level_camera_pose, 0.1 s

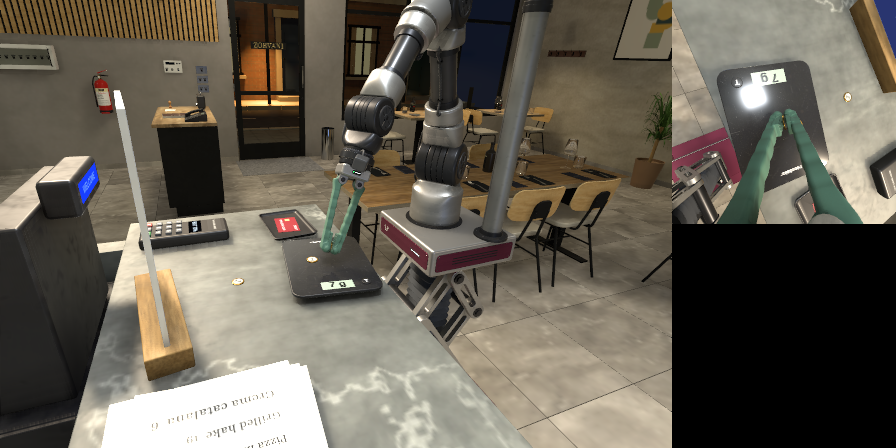R 1 339 656, -26 90 -34, -92 -33 -18, 1. Camera 400, 1 41 91, 100 -3 0
R500585414474590466408467482001

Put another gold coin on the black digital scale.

R498588418473591467408466482000
